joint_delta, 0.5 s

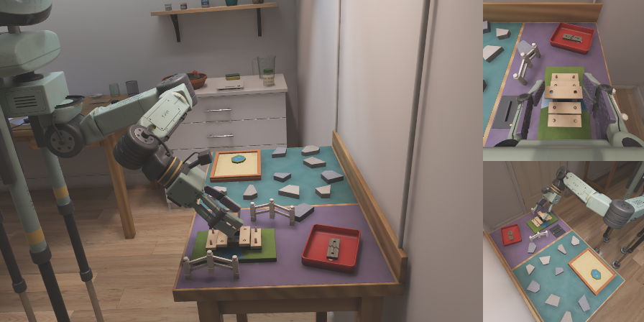R joints 7 108 91 103 119 94 -99, 653 -459 81, 72 -13 -68, -18 -98 -1, 65. Torso joints 591. Base. Camera 594 -1176 517, 11 91 -40, 99 -15 -7

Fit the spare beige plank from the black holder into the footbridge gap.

R503496505498506494500490 B500500500
